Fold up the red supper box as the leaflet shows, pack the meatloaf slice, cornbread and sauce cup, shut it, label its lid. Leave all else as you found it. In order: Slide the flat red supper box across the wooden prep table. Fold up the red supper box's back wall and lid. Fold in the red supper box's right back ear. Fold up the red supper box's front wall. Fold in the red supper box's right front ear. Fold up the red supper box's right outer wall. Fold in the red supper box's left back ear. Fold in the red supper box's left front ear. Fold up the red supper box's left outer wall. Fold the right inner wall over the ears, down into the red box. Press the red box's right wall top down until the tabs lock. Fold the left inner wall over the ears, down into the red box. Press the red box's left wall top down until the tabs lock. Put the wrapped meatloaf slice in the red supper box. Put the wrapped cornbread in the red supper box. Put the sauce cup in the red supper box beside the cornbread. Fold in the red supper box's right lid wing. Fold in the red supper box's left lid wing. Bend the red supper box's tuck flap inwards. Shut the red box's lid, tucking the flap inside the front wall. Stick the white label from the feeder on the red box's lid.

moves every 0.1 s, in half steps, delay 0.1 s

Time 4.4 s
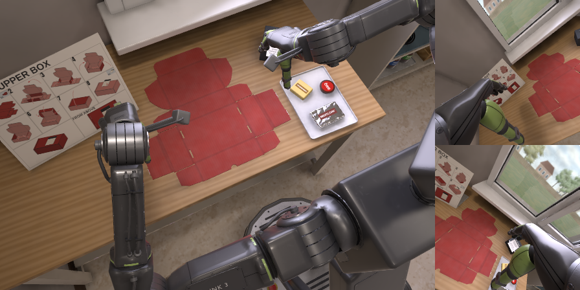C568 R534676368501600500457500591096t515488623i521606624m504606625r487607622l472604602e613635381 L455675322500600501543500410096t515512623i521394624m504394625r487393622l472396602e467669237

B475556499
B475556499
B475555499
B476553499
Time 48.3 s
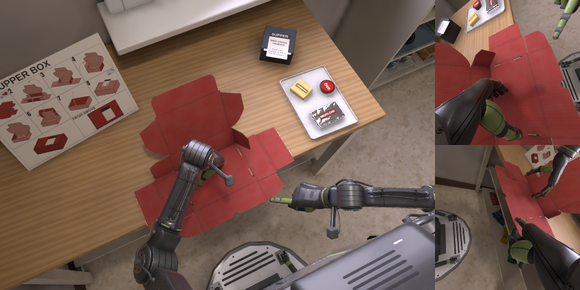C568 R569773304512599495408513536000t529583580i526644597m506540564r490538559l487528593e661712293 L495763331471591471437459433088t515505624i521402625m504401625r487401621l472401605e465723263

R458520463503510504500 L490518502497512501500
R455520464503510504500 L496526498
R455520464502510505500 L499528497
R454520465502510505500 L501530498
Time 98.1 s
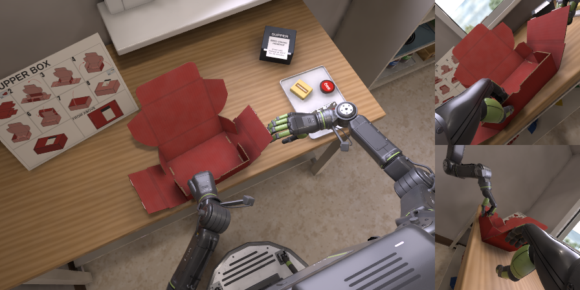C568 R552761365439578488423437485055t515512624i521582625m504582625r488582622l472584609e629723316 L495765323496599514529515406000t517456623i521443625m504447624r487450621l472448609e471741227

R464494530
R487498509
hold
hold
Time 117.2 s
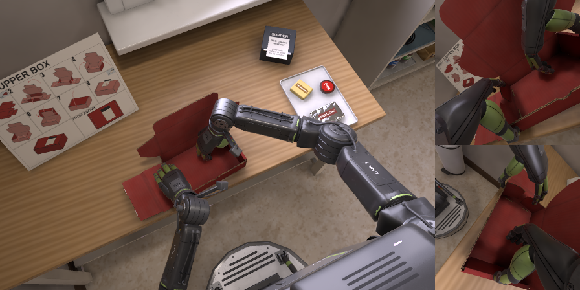C568 R506762352539591515415541468077t515499624i520591625m504591625r488591622l473593608e577702334 L474761323493599511554513417096t513500622i522385620m506373620r486382617l469390598e471741227

R508524502t500506501 Lt498496499
R510526502t500508501 Lt498496499
Rt500510501
R513524506t500512501
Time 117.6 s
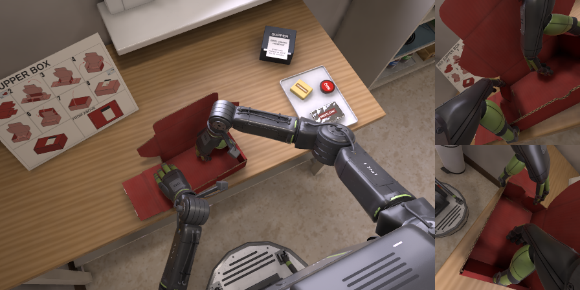C568 R505763352540590516415543468079t514496624i520591625m504591625r488591622l473593608e576702334 L474761323493599511554513417096t512498621i522385620m506373620r486382617l469390598e471741227

Rt501513501
Rt501514501
Rt500515501
R511526505t500516501
R513528506t500517501
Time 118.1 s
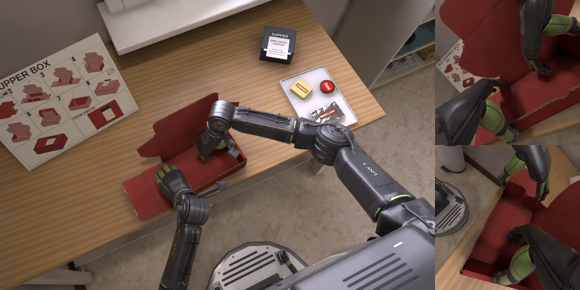C568 R505763352540590516416543469078t515497624i520591625m504591625r488591622l473593608e576702333 L474761323493599511554513417096t511498621i522385620m506373620r486382617l469390598e471741227

R514530504t500518501
R514530504t500519501
Rt501520500
Rt501521500
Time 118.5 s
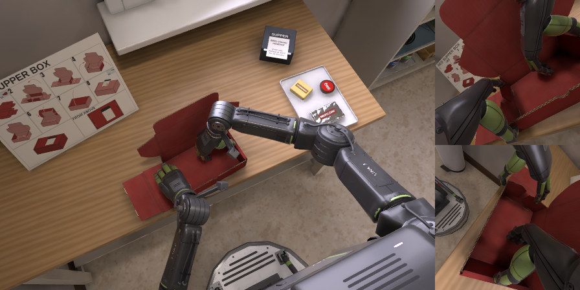C568 R505763352541590517416544469079t514497624i520591625m504591625r488591622l473593608e576702333 L474761323493599511554513417096t512497621i522385620m506373620r486382617l469390598e471741227

R512530503t502522500
Rt502523500
Rt502524500 Lt501497500m499508504
Rt503525500 Lt502497499
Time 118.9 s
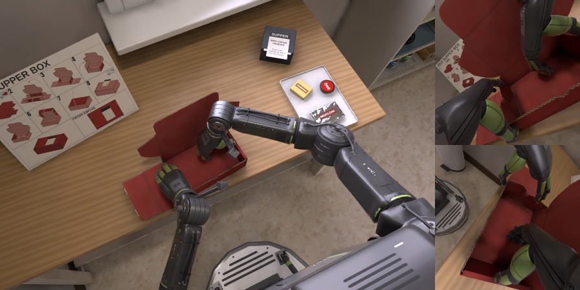C568 R506763352541590517416544469078t514498624i520591625m504591625r488591622l473593608e576702333 L474761323493599511554513417096t512497621i522385620m506373620r486382617l469390598e471741227

R510524502t503526500 L498502499t503501503i499526506m498531505r501522504l503514508
R510514502t503527499 L501488498t503502503i499527506m498533505r501523504
R510502502t503527499 L501474498i499523504
R507492499t503526499 L503466499t501502501i500514500m499513500r501513500l501510504
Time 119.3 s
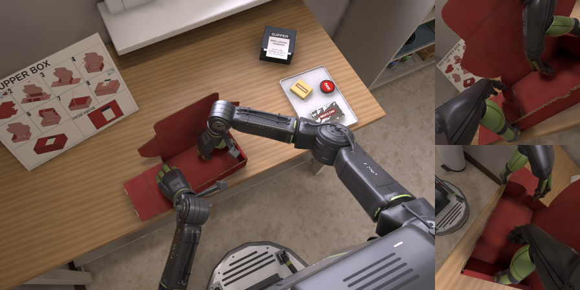C568 R506762353541590516416544469074t515502624i520591625m504591625r488591622l473593608e577702334 L474759322493599509555511417079t514499624i521408625m505400625r487402621l472404606e470740228

R504484497 L503460499t500503500i500505500m500512500r500513500l500511502
R501478498t501510500 L504462497i500505500m500512500r500512500l500506501
R500476500t499486501 L504468497t500495500m500501500r500506500l500504500
Rt498480501 L502484496t501481501i500509500m500499500r500503500e492496507
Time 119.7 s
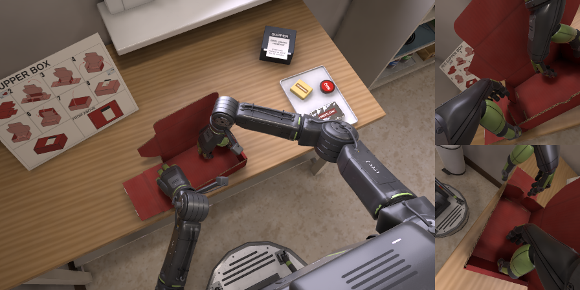C568 R507759353539591515415541468053t517523624i520591625m504591625r488591622l473593608e579701335 L474751322494599509555510417070t515501624i521417625m504415625r487416621l473414609e470740232

R501496498t498483500 Lt500490500i500501500m500503500r500501500e493496501
Rt499491500 Lt500494500i500503500m500505500
Lt501486498i500506499m500510499
Lt500499500i500498500m500502500
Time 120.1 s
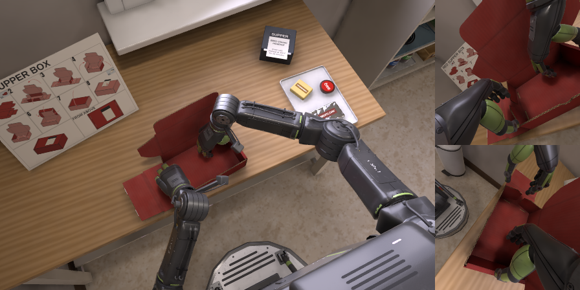C568 R507758353538591514415541468073t515503624i520591625m504591625r488591622l473593608e579701335 L474750322494599508555510417051t515486624i521423625m504418625r487418621l473415609e469739232

Lt500502500
hold
R504500497
Li500499500
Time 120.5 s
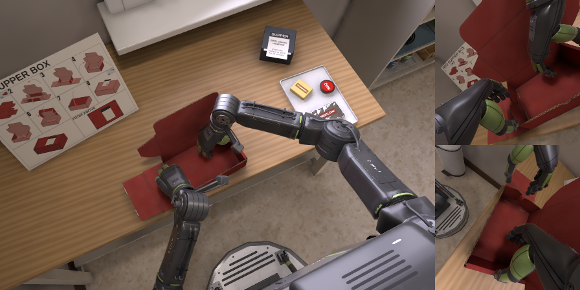C568 R507758353538591514415541468073t515503624i520591625m504591625r488591622l473593608e579701335 L474750322494599508555510417054t515488624i521419625m504418625r487418621l473415609e469739232

R501500498
hold
R499502497 L497500501
R485520484501508498500 L472506509497496496500
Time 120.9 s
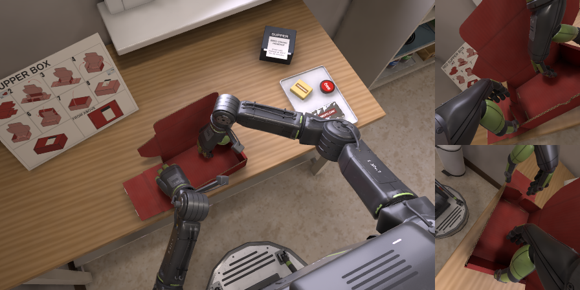C568 R507758353538591514415541468073t515503624i520591625m504591625r488591622l473593608e579701335 L474750322494599508555510417055t515488624i521418625m504418625r487418621l473415609e469739232

R471540471502514496500 L442512520494494495500
R476544476501512498500e475512486 L435518521494494495500
R490538489 L444524516494494495500
R499530497 L467532509496496498500
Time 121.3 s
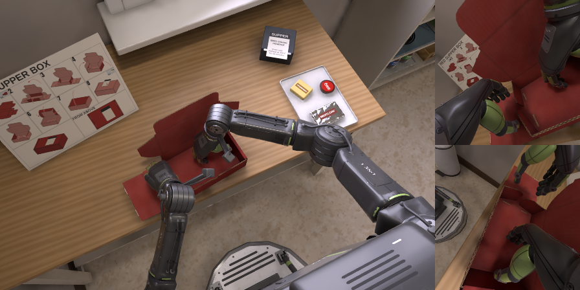C568 R502766348541591511413542475073t515503624i520591625m504591625r488591622l473593608e574704332 L462754326498600503559503419055t515488624i521418625m504418625r487418621l473415609e465737235

R502528496 L490540502
R503528499 L499546497
R503528499 L502546496
R506528501i501503500m500502500 L510530502
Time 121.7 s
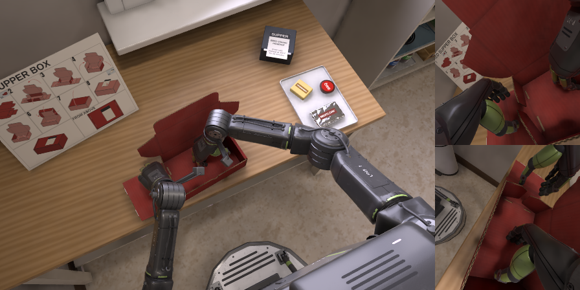C568 R501770348539591511412541474070t515503624i521587625m504588625r488591622l473593608e573705331 L460762326498600503559503420055t515488624i521418625m504418625r487418621l473415609e466738232

Ri501506501 L515512509
Ri501509501m500506501 L518502513
Ri500510501m499507501 L518500513
Ri500512500m499507501 L519500511
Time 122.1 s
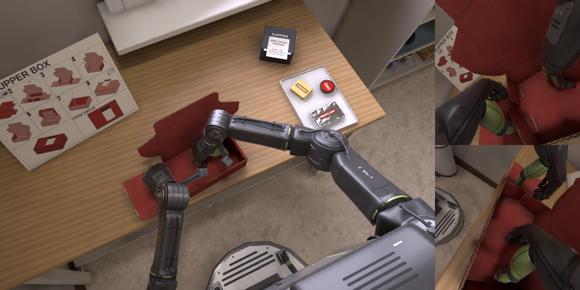C568 R501770348537592511412539474068t515503624i521584626m504587625r488591622l473593608e574706331 L463765328498600503559503420055t515488624i521418625m504418625r487418621l473415609e469739234

Ri500513500m499508501 L519500511
Ri500514499 L514500509
Ri500516498m499509500
Ri500517498
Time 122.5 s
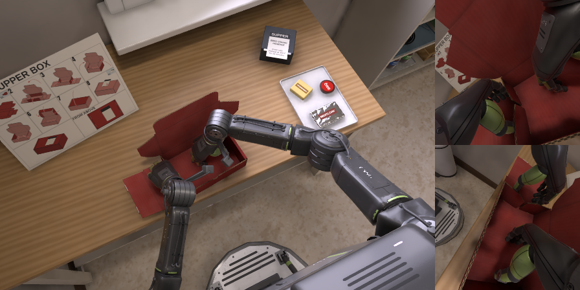C568 R501770348537592511412539474069t515503624i521585626m504589625r488591622l473593608e574706331 L466765330498600503559503420055t515488624i521418625m504418625r487418621l473415609e470739236

Ri500517498m499509500
Ri500518498
Ri500519497m499509501
Ri499520497 L499502502
L498502504
Ri499521496
Ri499522496
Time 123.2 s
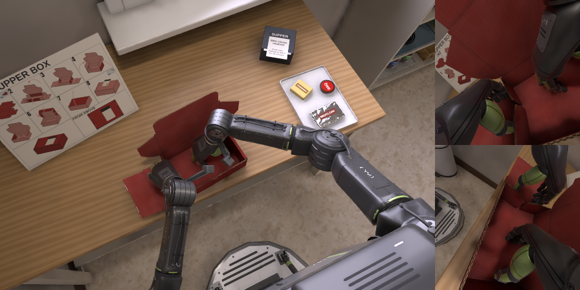C568 R501770348537592511412539474071t515503624i521586626m504590625r488591622l473593608e574706331 L466765330498600503559504420055t515488624i521418625m504418625r487418621l473415609e470739236

Rm500509501
Ri499523495
L497492501
Ri499524495 L495468502
Ri499523495 L494450504
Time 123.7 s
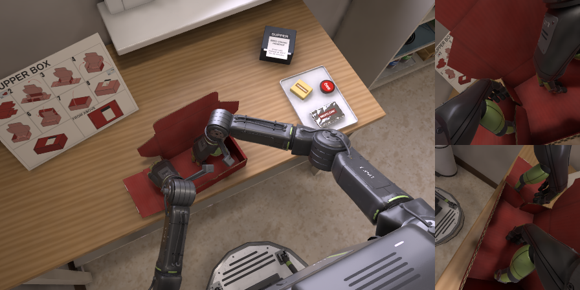C568 R501770348537592511412539474072t515503624i521589625m504591625r488591622l473593608e574706331 L466761330498600503559504420055t515488624i521418625m504418625r487418621l473415609e470739237

Ri499523495 L493448501500502500500e481486518
Ri499524495 L488454492502510501500
L481470475505522503500
Rm499508502 L476480462512530503500
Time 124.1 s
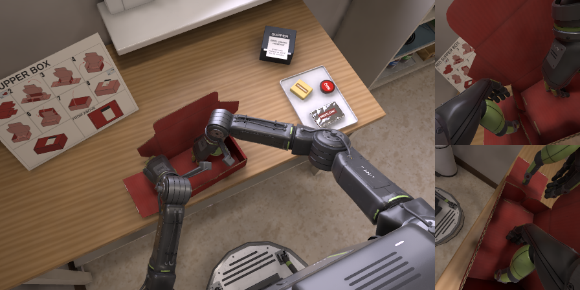C568 R502770348537592511412539474073t515503624i521590625m504591625r488591622l473593608e574706331 L463751328497600506552507415055t515488624i521418625m504418625r487418621l473415609e464736236

L474482457512532503500
L473480459512532503500
Ri500523495 L474482461512532503500
L473482459512534503500
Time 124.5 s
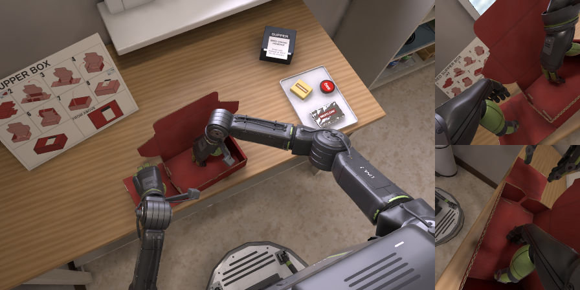C568 R501770348537592511412538474073t515503624i521591625m504591626r488591622l473593608e574706331 L458747319496599516529517406055t515488624i521418625m504418625r487418621l473415609e454731218

Rm499508501 L473482459512534503500
Ri500522495 L469488463513532501500
L460498473513530500500
L452508480514528498500
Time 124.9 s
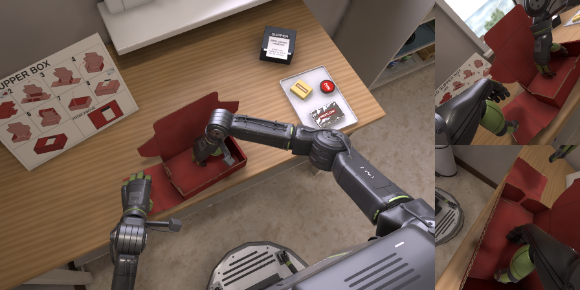C568 R502770348537592511412538474073t515503624i521591626m504591626r488591622l473593608e574706331 L451744311499596527505527404055t515488624i521418625m504418625r487418621l473415609e444720202

Rm499507500 L451510482515528496500
L449510481515528496500e462428463
L447510482513526495500e480456477
Ri501522495 L446512484512526497500e498492490
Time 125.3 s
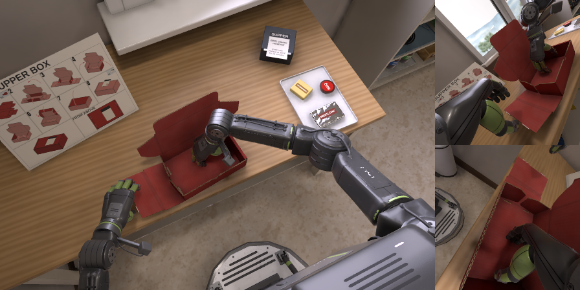C568 R502770348537592511412538474073t515503624i521591626m504591626r488591622l473593608e574706331 L441745307508593536486537408055t515488624i521418625m504418625r487418621l473415609e437707193

L448510484514528498500
L450510484515530496500
Rm499506500 L450508484515530496500
L461506489514524498500
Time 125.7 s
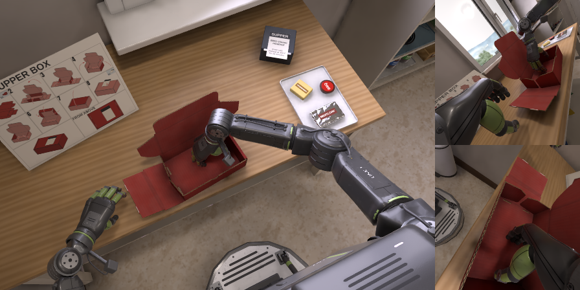C568 R501770348537592511411538474073t515503624i521591626m504592626r488591622l473593608e575706331 L428747302519587545466549419055t515488624i521418625m504418625r487418621l473415609e440713196

L482504496
hold
Ri500522494
Rm499505500
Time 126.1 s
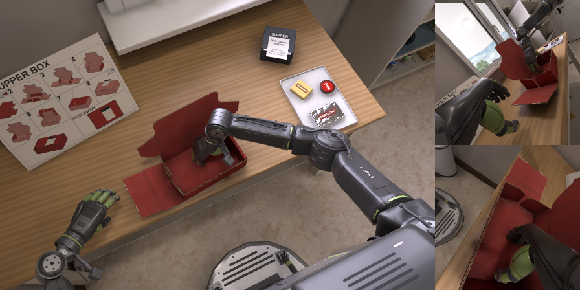C568 R501770348537592511411538474074t515503624i521591626m504592626r488591622l473593608e574706331 L427747302521586546464550421055t515488624i521418625m504418625r487418621l473415609e441715198

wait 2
Rm499505500
hold
L498504504500502500500
Rm499504501
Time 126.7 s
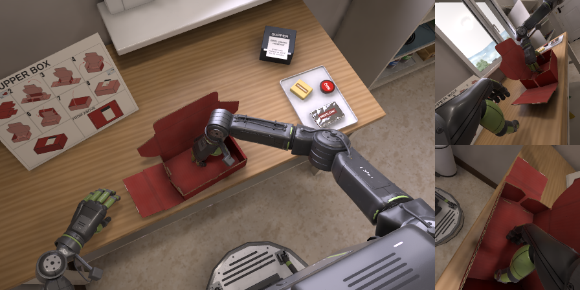C568 R501770348537592511412538474074t515503624i521591625m504592625r488591622l473593608e574706331 L427747302521587546464550422055t515488624i521418625m504418625r487418621l473415609e441715198

L501502503
L502504501
Ri500522496 L496530498500512500500
Rm500504501 L495560496498524499500
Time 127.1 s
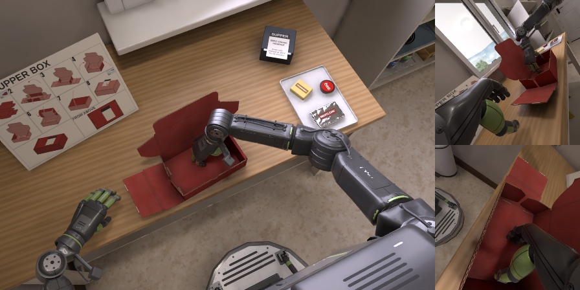C568 R501770348537592511412538474073t515503624i521591625m504592625r488591622l473593608e574706331 L427750302523587545460550423055t515488624i521418625m504418625r487418621l473415609e441716200

L496570498500526500500
Ri501522495 L498568499500520500500
L502564501500514500500
Rm500503500 L504558502499510502500
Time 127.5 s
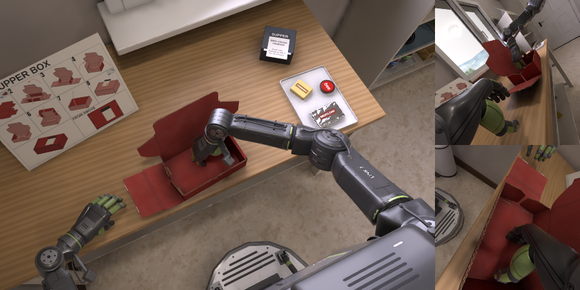C568 R501770348537592511411538474073t515503624i521590626m504592626r488591622l473593608e574706331 L427764301530586541449551430055t515488624i521418625m504418625r487418621l473415609e443721210

L512536508497508501500e502504523
L521510516498506499500e499500511
Rm500502500 L522492519504502497500e503502504
L522484519506500496500
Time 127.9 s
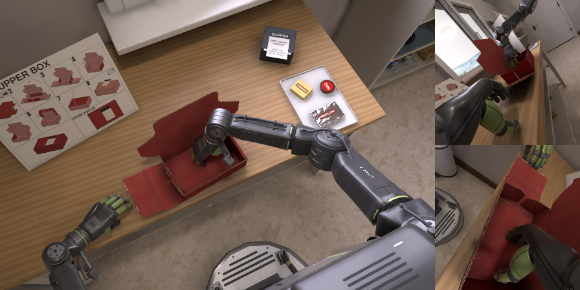C568 R501770349537592511411538474073t515503624i521590626m504592625r488591622l473593608e574706331 L431768304532586540446552433055t515488624i521418625m504418625r487418621l473415609e444722214

Ri500523494 L522478519506502496500
L527478522505504494500
L531478523508504493500
Rm500501500 L536484528509504491500i500497500
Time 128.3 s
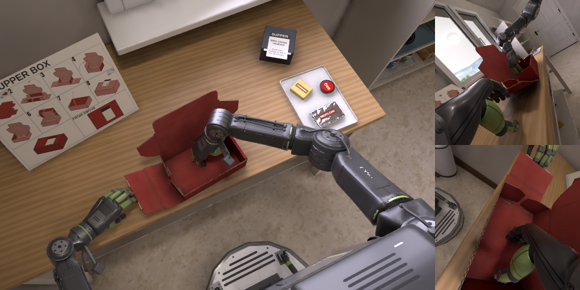C568 R501770348537592511411539474073t515503624i521590625m504591625r488591622l473593608e574705331 L436762308536582545448558437054t515488624i521420625m504419625r487418621l473415609e445723214

L540490532508504493500
Ri500523494 L542494533504502495500i500497500
L531500523502500496500
Rm500501501 Li500501500
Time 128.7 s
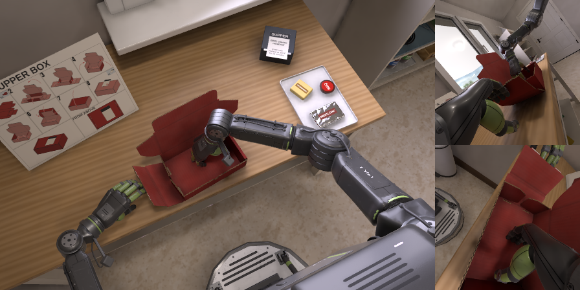C568 R501770348537592511411538474073t515503624i521590625m504592625r488591622l473593608e574706331 L444759313541578548450563441056t515488624i521417625m504418625r487418621l473415609e448726216

Ri499523495 Li500501500m499500500
hold
hold
Rm500500501
L511496510503502499500m501500500
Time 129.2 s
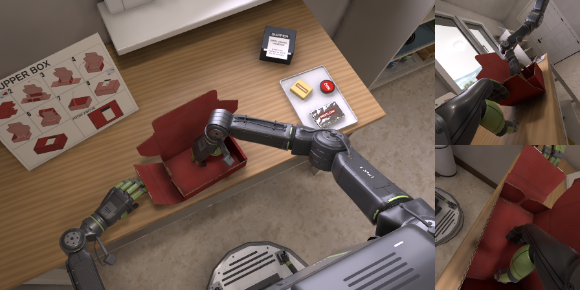C568 R501770348537592511411538474073t515503624i521590625m504592625r488591622l473593608e574706331 L444759313541578548450563441055t515488624i521418625m503418625r487418621l473415609e448726216

L533482524508508493500
Ri499524495 L550472534511510490500
Rm500500502 L554470536508510493500
R510528498 L551472533504508495500
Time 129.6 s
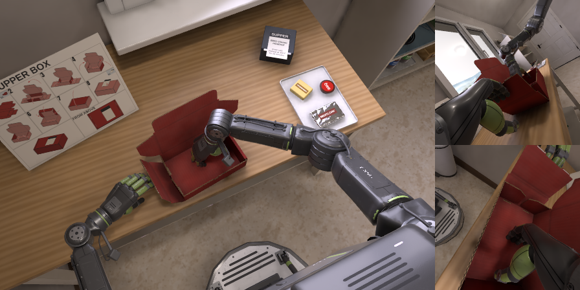C568 R501770348537592511412538474073t515503624i521590625m504591625r488591622l473593608e574705331 L452755318547573550450569448055t515488624i521418625m504418625r487418621l473415609e450728221

L546480528504506497500e504504515
L545494527501508498500e505504518
Rm501500501 L543506527501508498500e508506526
L539514525499508502500e510506527
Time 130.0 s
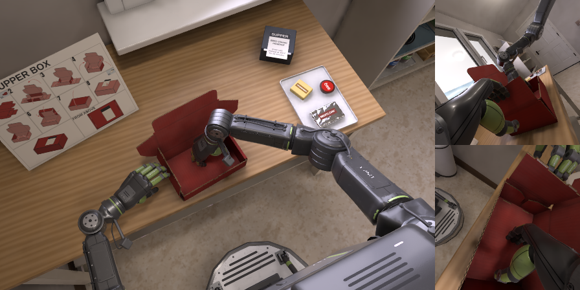C568 R501770348537592511411538474073t515503624i521590626m503591626r488591622l473593608e574706331 L463751324552571548448571452055t515488624i521419625m504418625r487418621l473415609e451730225

L536520523492508507500i500498500
Ri500525493m501500500 L530522521487506514500
L524520515484504521500
L518516513479504526500
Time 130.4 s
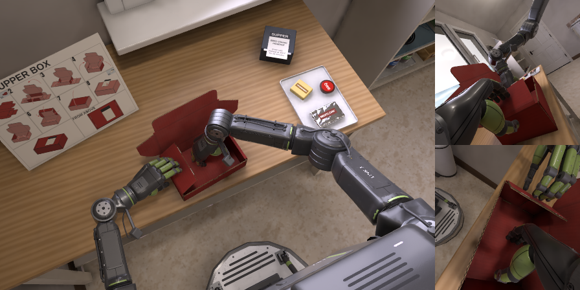C568 R501770348537592511411538474073t515503624i521590626m504591626r488591622l473593608e574706331 L470755329549577541441563450055t515488624i521419625m504418625r487418621l473415609e451729230

L513512510478504527500i501498500
L509510509478504527500i501500500
L510510507478504527500i500501500
L508508506484504521500
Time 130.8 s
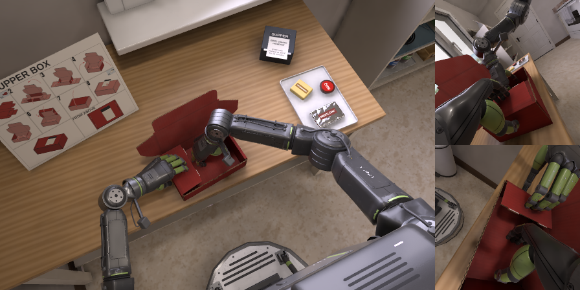C568 R501770348537592511411538474073t515503624i521591625m504591625r488591622l473593608e574706331 L472758330532591526428541444056t515488624i522417625m504419625r487418621l473415609e447724234

L503504504490502511500m499499501
Rm500501500
L499502502500500500500
hold
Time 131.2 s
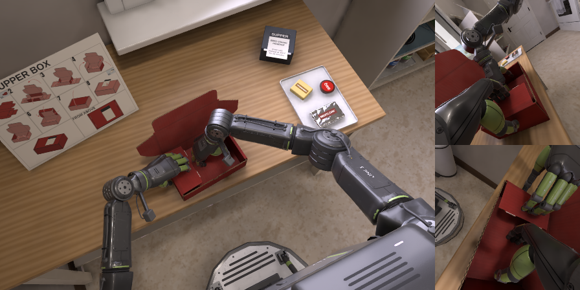C568 R501770348537592511411538474073t515503624i521591625m504591625r488591622l473593608e574706331 L473758330526595520425532443055t515488624i521418625m504418625r487418621l473415609e446723236

Ri500524495 L502506501496502505500t500495500i500505500m500505500r500505500l500504500
Ri500523495 L506512501488506516500
Rm499500500 L508516502483508523500t500495500i500505500r500505500l500504500
L506518501484510521500i500501500m501501500l500503500
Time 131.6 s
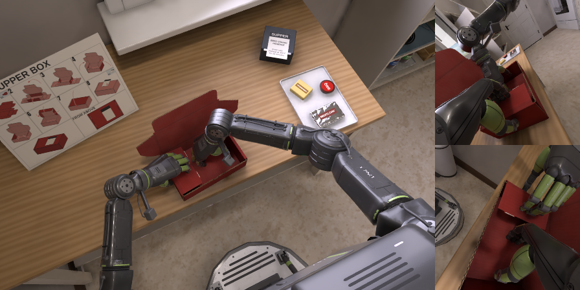C568 R501770348537592511411538474073t515503624i521591625m504591625r488591622l473593608e574706331 L474760330519597514421523443048t515485624i521422625m503421626r487422621l473419609e445721239

L504522500487510518500t501489498i500505499m501503499r500504500l500505500
L503526499491512515500t501484497i500508499m501504499
Rm501500500 L501528498492512512500t500491499i500504500m500502500
L504530497493512510500i500504500m500503500r500503500l500503500
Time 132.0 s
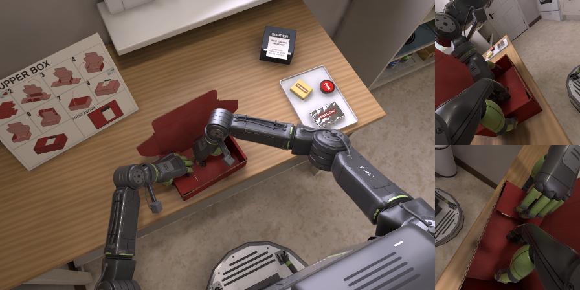C568 R501770348537592511411538474073t515503624i521591625m503591625r488591622l473593608e574706331 L474764330506600504415508448040t516479624i521426625m504424625r487426621l473424609e446719244

Ri500523495 L504532497494512508500t500494500
L502532496495512506500t501492499i500504500m500503500r500504500l500504500
L501526498498510504500t500494500i500503500r500503500l500503500
L502516501499506502500t500497500r500503500l500503500
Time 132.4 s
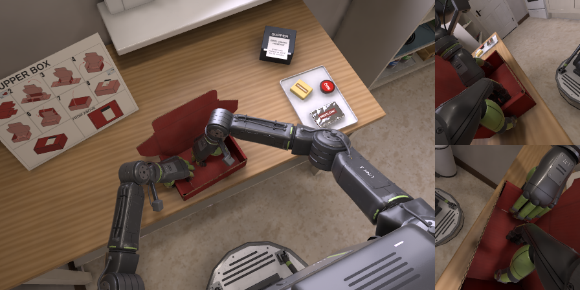C568 R501770348537592511411538474073t515503624i521590626m504591625r488591622l473593608e574706331 L474770329500600500410500456035t515477624i521428625m504426625r487429621l473427609e447719247

Lt500499500i500501500
Lt500499500
Ri500523494 Lt500500499i500499500m500499500
L497502501t500493499i500503500m500501500
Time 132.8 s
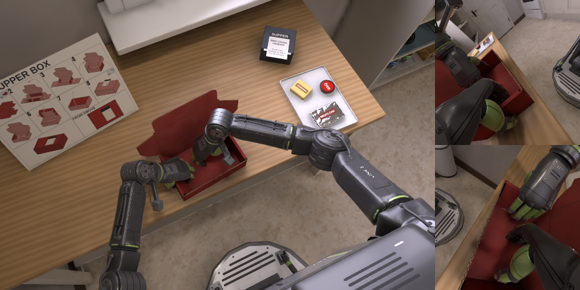C568 R501770348537592511411538474073t515503624i521590626m504591625r488591622l473593608e574706331 L474771329500600500410499457036t515479624i521428625m504427625r487431621l473429609e448719248

L496504500501500498500t501481495i500509498m500504499
Ri500523494 L493504501502502496500i500510498m500505499
L493502501t501481495i500512497m500506499r500502500l500502500
L494500504t501482495i500511497m500505499r500503500l500503500
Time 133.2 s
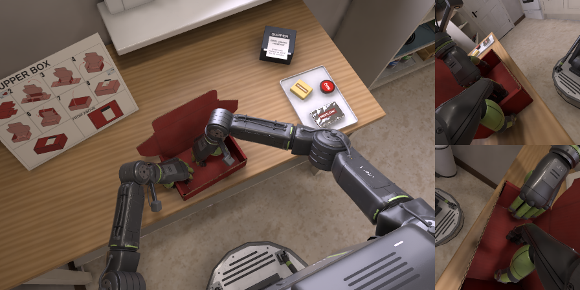C568 R501770348537592511411538474073t515503624i521590625m504591625r488591622l473593608e574706331 L473771328501600500409501458026t516472623i521432625m504431624r487432621l473429609e447719247

L494500504501500498500t500482495i500512497m500504499r500503500l500503500
Rm499500500 L494500504504500497500t500482495i499514497m500504499r500502500l500503500
Ri500523495 L492500503t500481494i499515496m500505499r500502500
L489502504501500498500t500480494i499516496m500506499r500502500l500502500
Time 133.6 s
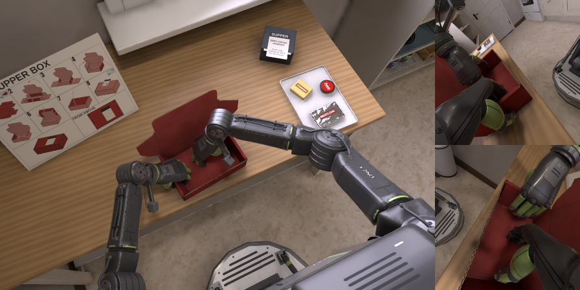C568 R501770348537592511411538474073t515503624i521591625m504591625r488591622l473593608e574706331 L472771328503600501409503458022t517469623i521431625m504433624r487435622l472433609e447720247

L487502505501500498500t500479493i499518495m500508498r500503500l500502500
Ri501522495 L487502505503500499500t500478492i499520494r500504499l500502500
L485502504501500498500t500477491i499521493m500510497r501505498l500502500
Ri501520496 L488502503501500498500
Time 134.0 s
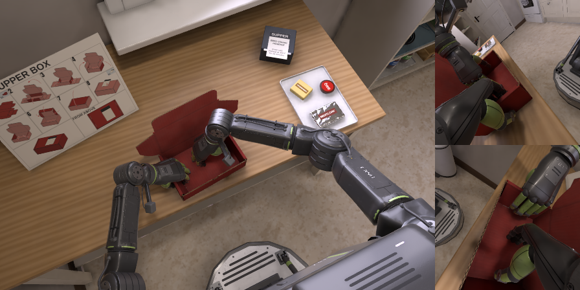C568 R501770348537592511411538474074t515503624i520592625m503591625r488591622l473593608e574706331 L471771328504600502409505459018t517467623i521433625m504434624r487436622l472435609e447719247

R508528497502500490500m501500500 Lt500477491i499521493m500509497r501504499l500502500
Ri502520496 Lt500477491r500502500l500502500
Ri502520496 Lt501477491i498518494m501506498l500502500
Ri502520496 L499498506t500478490i498516494m501504499r500501500l500503500
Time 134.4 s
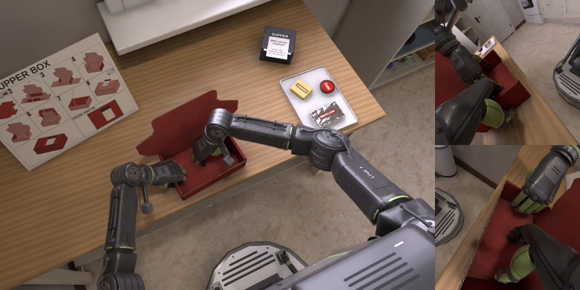C568 R501770348537592511411538474073t515503624i521591625m504591625r488591622l473593608e574705331 L469772328505600502409505459004t517460622i522441623m504442622r488440620l472438609e447719247

Rt500502500i501514498m500497500r500498500l500497501
R511514496t500511500i501494500m500489500r500488500l500491502 Lt500478490i499517494m500506499r500502500l500503500
R510490498t500511500i500491500 Lt500477489i500518493
R508468497t500504500i501490500m500495500r500495500l500493500 Lm500506498
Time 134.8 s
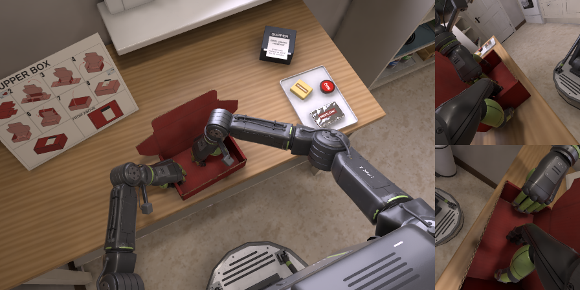C568 R502769348538592511412540474064t515508625i521590626m504584625r488585622l473587609e575705331 L469771328505600502409505459004t516460622i520441624m505442623r488442620l472441609e447719247

R503448499t500503500i500496500m500497500r500498500l500496500 Lt501476489i499519492m500507497r500502500l500502500
R512452503498496508500t500502500i500496500
R521462512492492523500t500504500i500498500
R530472516488488530500t500500499i500499500
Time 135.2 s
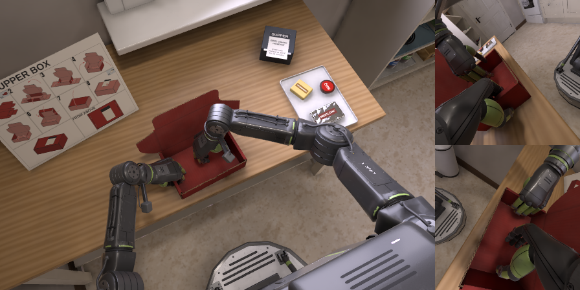C568 R503760349535593511411536472052t515513625i521581626m504580625r488581622l473582609e581703335 L469771329505600502409506459004t515460622i518442624m504442624r488442621l472443609e447719247

R532474517487488532500t500505500i500497500m500498500 Lm501508497r500503499
R530476516487488532500t500499500i500499500m499500500
R529476518487488532500
R521484512492492523500t500498500m500501500
